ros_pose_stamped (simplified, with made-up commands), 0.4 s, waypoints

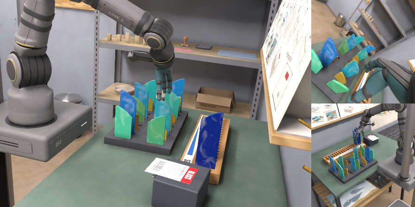R 433 130 190, 8 -3 -100, -1 100 -3, 74, tips 12 -4 105, 18 83 106, 3 83 105. Base. Camera 652 -805 498, -23 91 -34, 96 27 8
pose: {position: {x: 0.4329, y: 0.1298, z: 0.1901}, orientation: {x: -0.004, y: 0.999, z: -0.013, w: 0.040}}
gripper: {position: 0.0742}
thumb: {thumb_x: 0.0124, thumb_y: -0.0039, thumb_z: 0.1046}
index: {index_x: 0.0176, index_y: 0.0826, index_z: 0.1056}
middle: {middle_x: 0.0032, middle_y: 0.0831, middle_z: 0.1050}
base: {forward: 0.0000, left: 0.0000, turn_left: 0.000}

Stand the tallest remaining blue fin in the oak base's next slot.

pose: {position: {x: 0.3890, y: 0.1373, z: 0.1974}, orientation: {x: -0.254, y: 0.967, z: 0.000, w: 0.013}}
gripper: {position: 0.0743}
thumb: {thumb_x: 0.0125, thumb_y: -0.0034, thumb_z: 0.1046}
index: {index_x: 0.0175, index_y: 0.0823, index_z: 0.1056}
middle: {middle_x: 0.0032, middle_y: 0.0834, middle_z: 0.1048}
base: {forward: 0.0001, left: 0.0000, turn_left: 0.000}
